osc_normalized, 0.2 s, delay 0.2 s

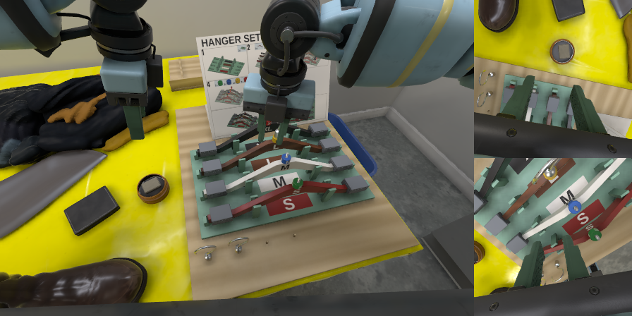R 494 -83 222, -1 0 -100, -26 -97 0, 27. L 478 160 285, -4 22 -98, 98 20 0, 48. Base. Head -2 52. Camera 195 -3 536, 61 -2 -79, -4 -100 0

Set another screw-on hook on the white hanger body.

[-0.159, 0.077, -0.076, 0.000, 0.009, 0.515, 0.51, 0.000, 0.000, 0.000, 0.000, 0.000, 0.000, 0.12, 0.000, 0.000, 0.000, 0.000, 0.000]
